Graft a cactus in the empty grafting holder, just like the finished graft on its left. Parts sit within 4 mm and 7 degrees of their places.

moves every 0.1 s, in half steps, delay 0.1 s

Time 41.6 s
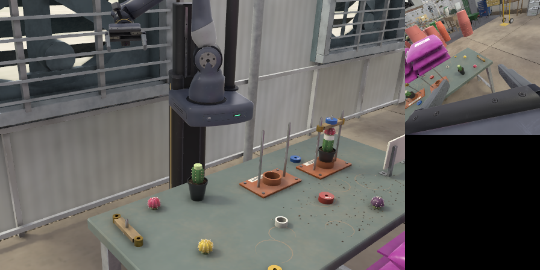C522 R440569610521536409402503478110e494496664

hold
R500508486
R499520466502496502500
R499534443504494501500
R501546425506492501500
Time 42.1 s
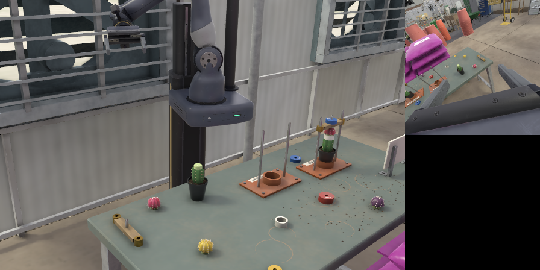C522 R439573603523538410403503476110e490496662

R505554416506492501500
R511558413507492503480
R519558414509492503500
R527560415509490503500
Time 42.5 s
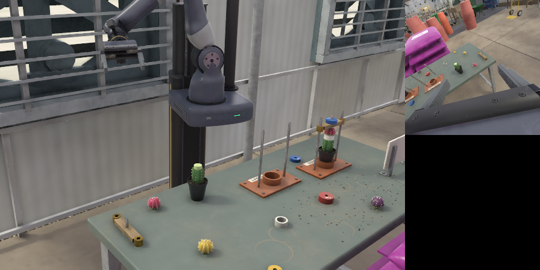C522 R441584587528542414404503471104e483498657

R534562420509490505500
R539564423511492504500
R543564427511492504500
R548564430511492506500
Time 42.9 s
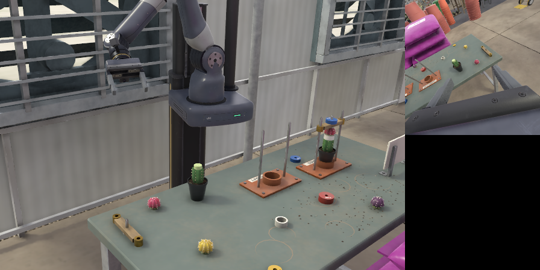C522 R449598570533549419407504464090e476502646

R553564435511490506500
R560568440513490506500
R563568446513490506500
R565566452511490508500
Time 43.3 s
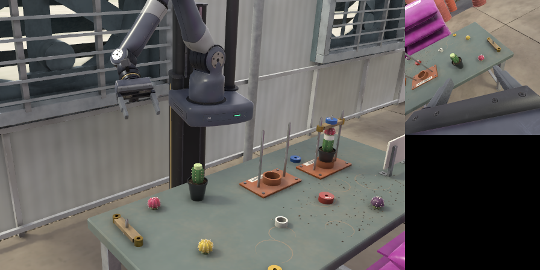C522 R461612556536558427410503457090e474507633

R568568457511490508500
R573570463513490508500
R572566469514490510500
R573564473512488510500
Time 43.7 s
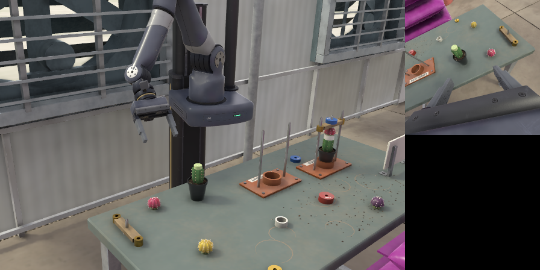C522 R478629546538568437414501450090e477514617

R564556482509490509500
R551546490509492507500
R532528495507494505500
R512510498
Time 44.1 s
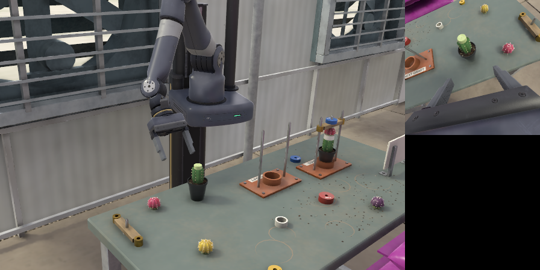C522 R489639543538574444417500444090e482519608

R502500502
hold
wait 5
R510498484
R520502469
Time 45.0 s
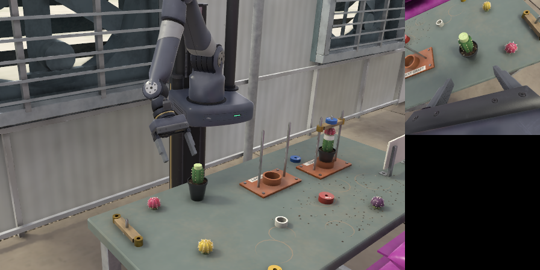C522 R489639543538574444417500444090e482519608

R530510455
R531518451500500500497
R535524448
R533528450500500500497
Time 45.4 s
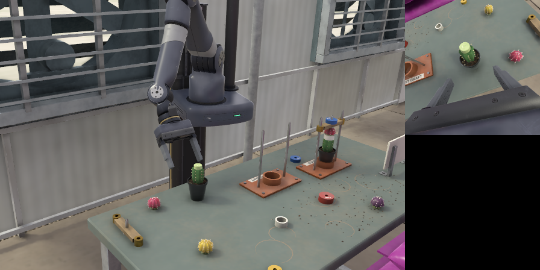C522 R496642533538574445417500444087e487524601

R530528457
R528524461498500500497
R522518470
R515512478500502500497
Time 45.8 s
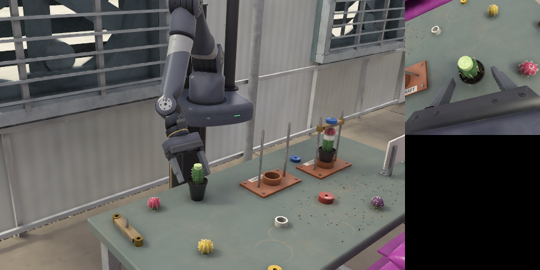C522 R502648524538574445417500444081e490530594

R508506489
R502500498500500500497
hold
R498498502498500500497
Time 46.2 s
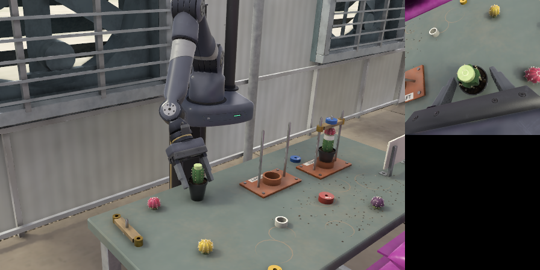C522 R503650521538574445417500444075e491531593

hold
R500498502500500500497
hold
R500498502500500500497
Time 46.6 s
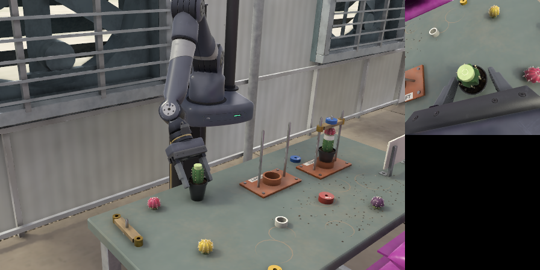C522 R503650521537574444417500444069e491531593

hold
R500500502500500500497
hold
R500498500500500500497
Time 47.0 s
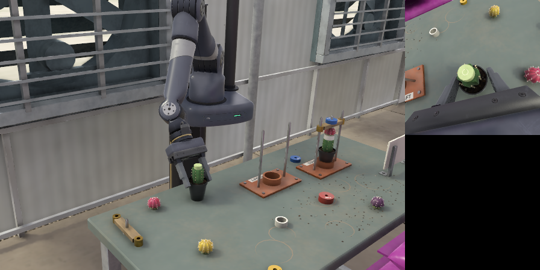C522 R504650522537574444417500444063e491531593

R500498500
R500498502500500500497
hold
hold
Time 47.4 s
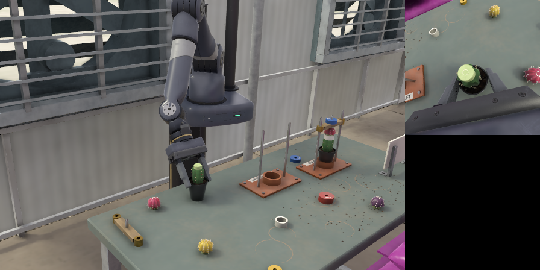C522 R504650521537574444417500444059e491531593

hold
R503478504
R510458511
R529450530500498500500
R548456549
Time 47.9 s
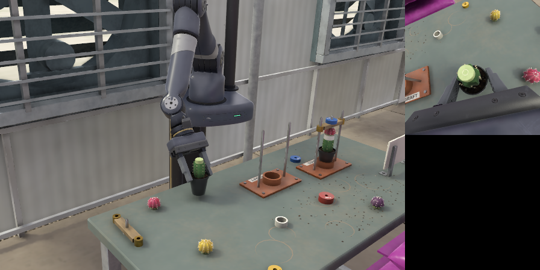C522 R506643524538574445417500444059e493525597

R562468561498496500500
R567482569
R571492570500496500500
R571494570500494500500
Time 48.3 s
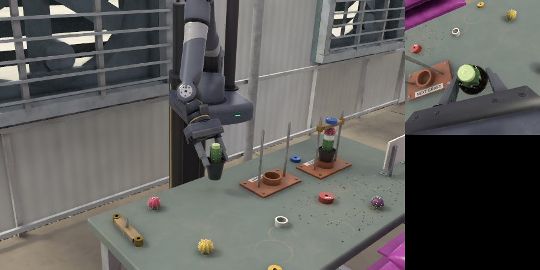C522 R518639536538574445418499442059e499519603

R571496570500494498500
R569494570500494498500
R571494568
R574496564500496500500
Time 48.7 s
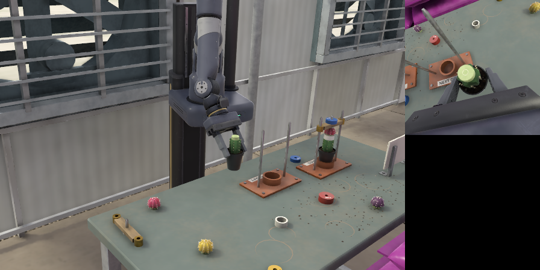C522 R536637553541574446421500439059e510513609

R577500551502496500500
R573500529
R561502503500498498500
R544504483
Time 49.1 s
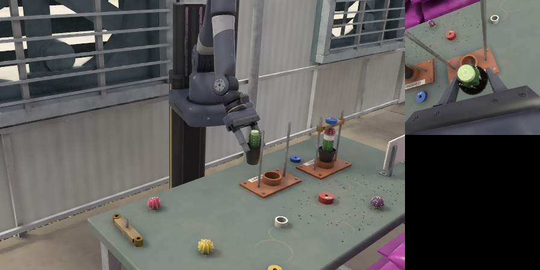C522 R550638560542574448422500438059e519512612

R522502483
hold
hold
hold
hold
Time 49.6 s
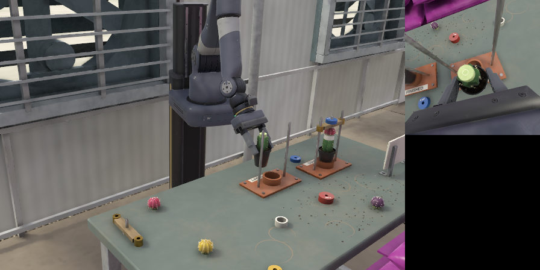C522 R554638557542574448422500437059e523513610

hold
hold
R496500501
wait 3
R508500489
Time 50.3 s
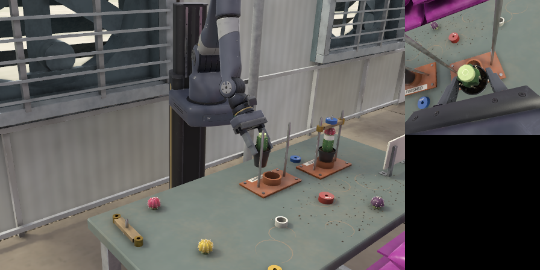C522 R554639557542574448422500437059e523513610

R519502477
R526504470
R524504470
R522506472
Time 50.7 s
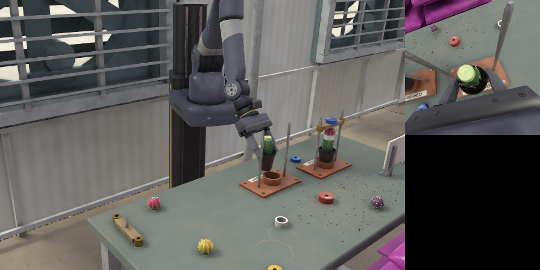C522 R558640551542574448422500437059e525516608

R520508475
R515508481
R507512491
R502512498
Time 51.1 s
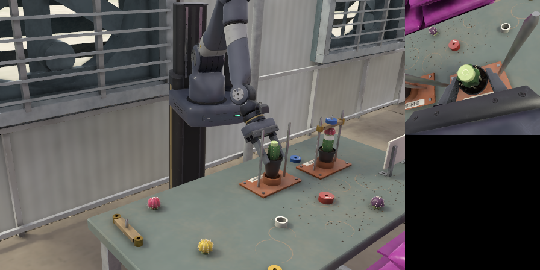C522 R562642547542574448422500437059e528519605

R500514500
R498514500
R498514500
R498514502
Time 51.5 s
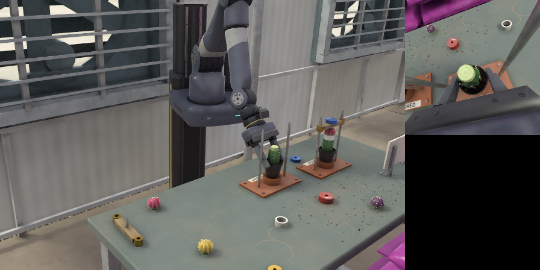C522 R562645547542574448422500437059e529521603

R498514502
hold
hold
hold
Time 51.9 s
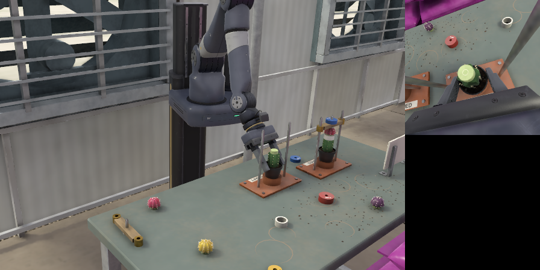C522 R562648547542574448422500437059e529523601

R498500502500500500513
hold
hold
hold
hold
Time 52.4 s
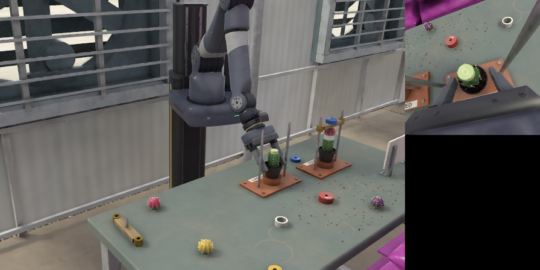C522 R562648547542574448422500437072e529523601

hold
R485490519
R469480535
R458458545
R454436545500498500500
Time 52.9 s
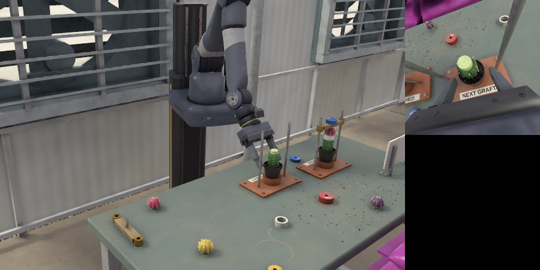C522 R557643553542574448422500437072e525518605

R464414528
R481404505500498500497
R494400487500496498500
R500400472498496498497
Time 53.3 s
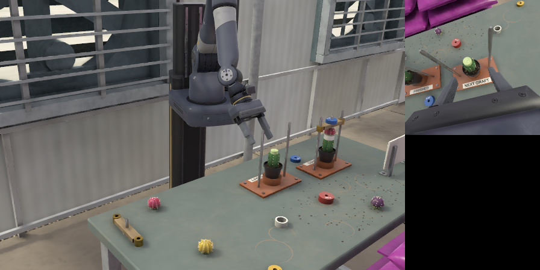C522 R552623555544573448424500436069e518505623

R497408456
R495418442500498500497
R490448423500498500500
R484480405500498500497
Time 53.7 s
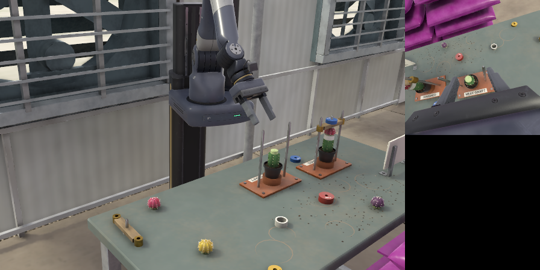C522 R551608545545573448425500434064e515501631

R483510399500496498500
R481526402498496498497
R483538403
R486544407498498498500
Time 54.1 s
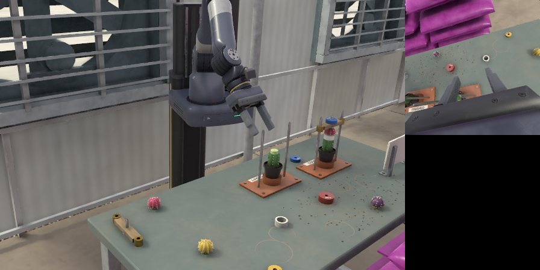C522 R548611523547572449426500432058e514508617

R492556418498496498500
R499570429
R510584444498498498500
R516594459498498498497
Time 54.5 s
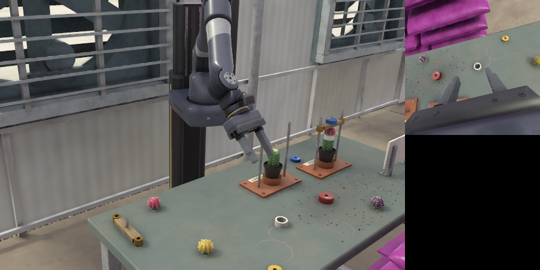C522 R547627505549572450428501431058e514526595

R520592473
R523588476
R523570478
R519550481
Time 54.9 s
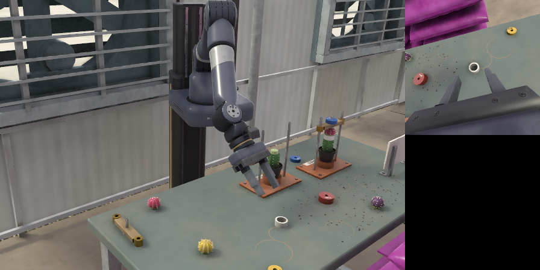C522 R552646499549571450428500430055e517541585

R512528488
hold
hold
hold
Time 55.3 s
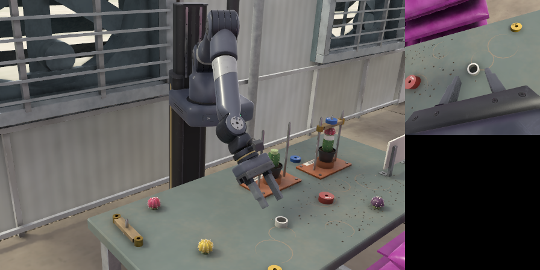C522 R554650497549571450428500430055e518544583

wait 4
R500498502
hold
hold
hold
R509510491500500500497
R517524479
R524536474
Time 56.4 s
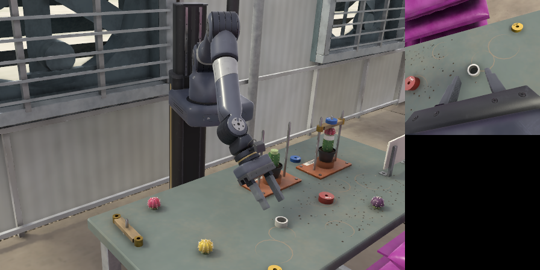C522 R555651496549571450428500430052e518546583

R524538474500500500497
R519532479
R514522486498500500497
R507512495
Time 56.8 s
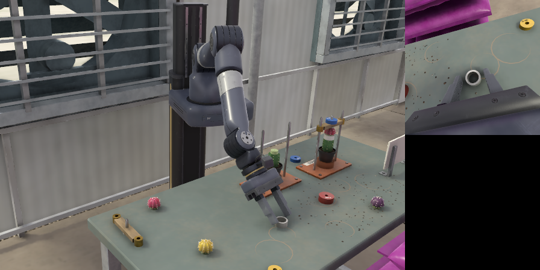C522 R560660490549571450428500430046e522557579

R502502500
hold
R498498500500500500497
R498498500500500500496
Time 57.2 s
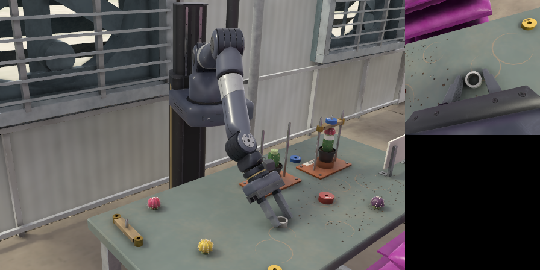C522 R561660490549571450428500430043e522557578

R498498502500500500497
hold
R500498502500500500497
hold
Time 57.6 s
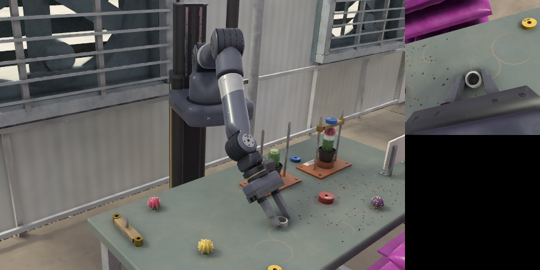C522 R560660490549571450428500430037e522557578

R498498500500500498497
hold
R498498502500500500497
hold
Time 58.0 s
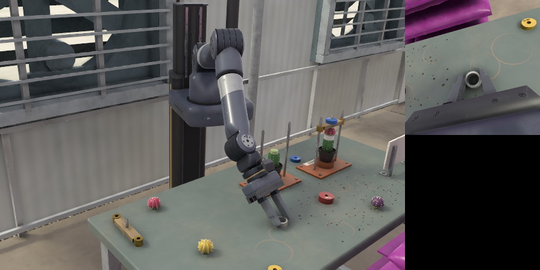C522 R560660490549571450428500430033e522557578

hold
hold
R500476502
R501450506
R502424514
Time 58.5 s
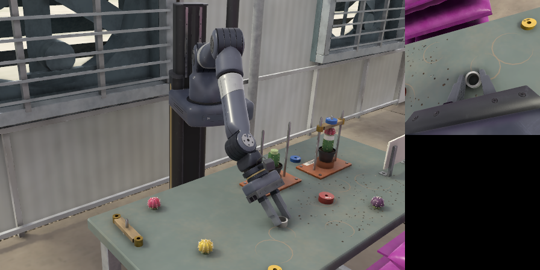C522 R560657490549571450428500430033e522553580

R504412524
R507404531
R508404539
R509406547
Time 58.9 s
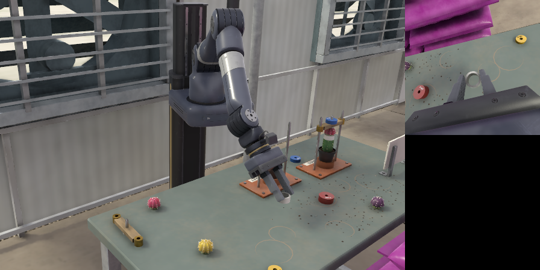C522 R562638495549571450428500430033e522536588

R508414555
R506422568
R504434580
R503452589
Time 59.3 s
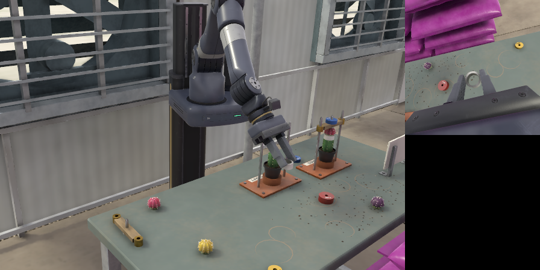C522 R563622506549571449428500430033e521524598

R502464595
R501474601
R499480601
R494492604
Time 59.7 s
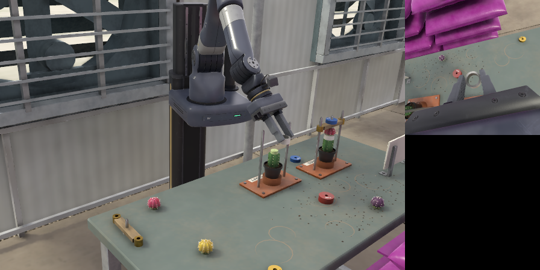C522 R564613526549571449428500430033e521511613

R485504601
R473522591
R464540580
R461560563
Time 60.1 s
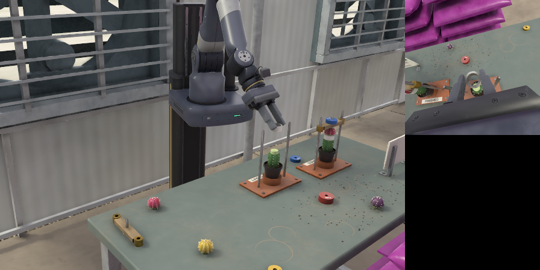C522 R560615549549571450428500430033e518503626

R471564537
R495550505
R515528479
R515512481
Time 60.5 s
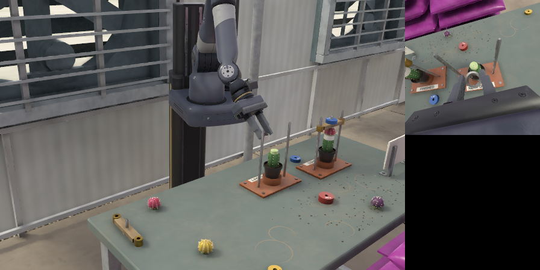C522 R556626555549571450428500430033e519508618

R505502493
hold
hold
R500500500
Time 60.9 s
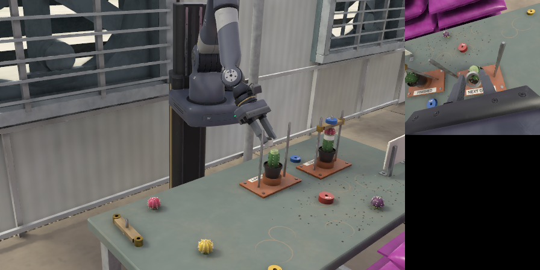C522 R557627553549571450428500430033e520508617

R502500498
R503500495
R505500493
R507500493
R507500493
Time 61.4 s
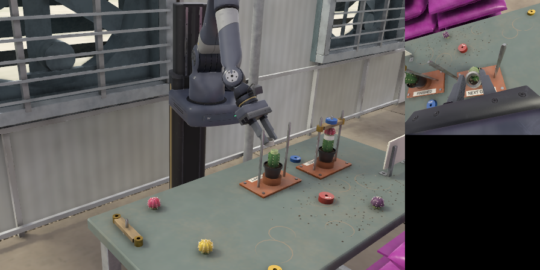C522 R558628552549571450428500430033e520509616

R505500493
R505500491
R505500491
R505500493
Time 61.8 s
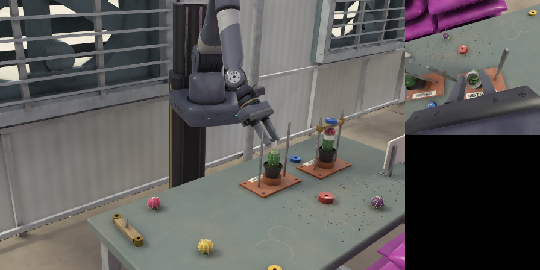C522 R560628550549571450428500430033e521510615

R505500495
R505500493
R505502493
R505504493
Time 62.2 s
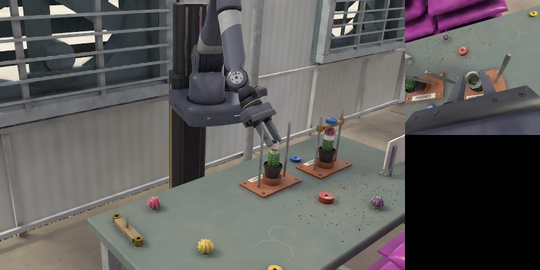C522 R561628548549571450428500430033e522510614

R503504495
R502506498
R500508500
R500510500
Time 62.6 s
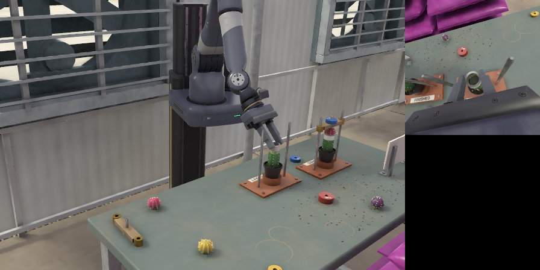C522 R562630547549571450428500430033e523512612

R500510500
R498508500
R498506502
R498504502
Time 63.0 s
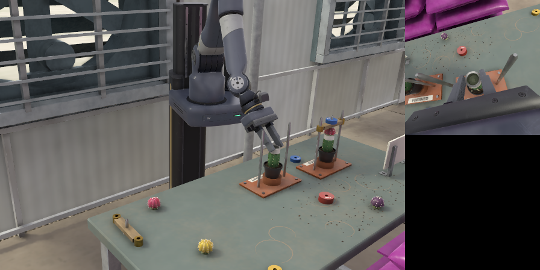C522 R562632547549571450428500430033e523513611

hold
hold
hold
R500500500500500500513
hold
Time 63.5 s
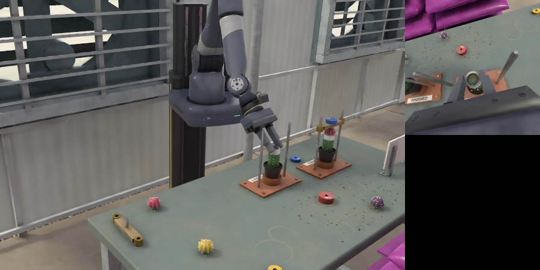C522 R562632547549571450428500430033e523513610

hold
R498498502
hold
hold
hold
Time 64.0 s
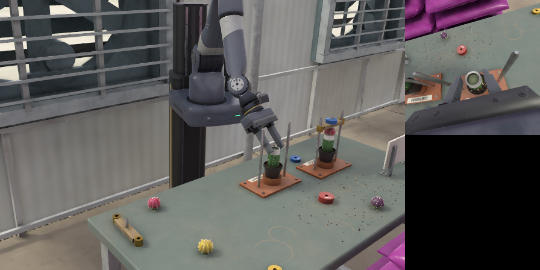C522 R562633547549571450428500430046e524513610

R484494515
R464488532
R439484538
R420486534500502500500
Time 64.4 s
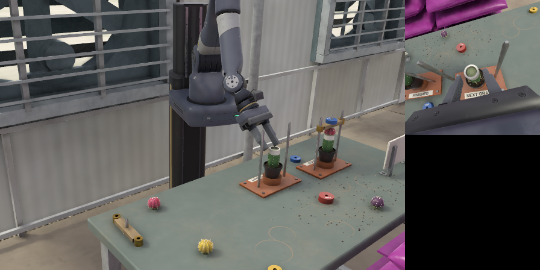C522 R555631552549571450428500430046e519510614

R405494516500504500500
R402504493500504500513
R403512472500506500500
R405516460500508502500
